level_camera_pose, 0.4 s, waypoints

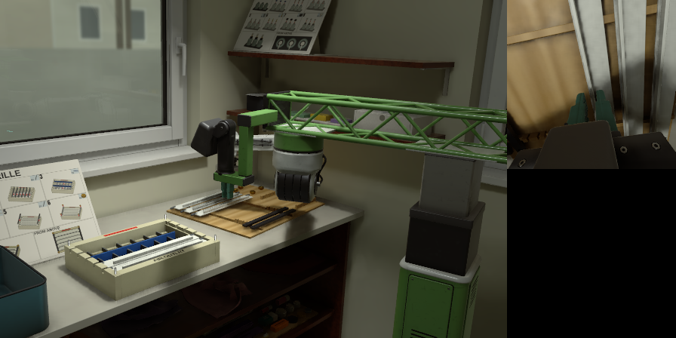R -85 612 1984, 0 100 0, -79 0 61, 16. Base. Camera 678, 1 25 97, 100 -3 0
R479653746500600500421500561016 B500500500

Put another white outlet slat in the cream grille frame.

R479657746500600500421500561016
